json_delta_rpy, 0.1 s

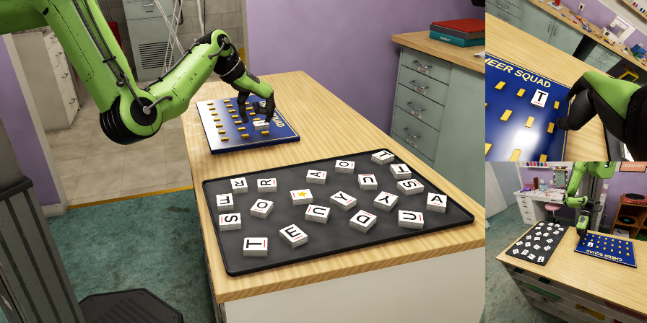R 448 -322 950, 5 11 -99, 66 -75 -5, 27, tips 15 18 124, 15 75 125, 6 44 74, -10 40 66. Base. Camera -304 -909 1344, 67 57 -48, 62 -78 -7

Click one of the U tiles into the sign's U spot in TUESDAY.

{"base": {"forward": 0.0, "left": 0.0, "turn_left": -3.0}}
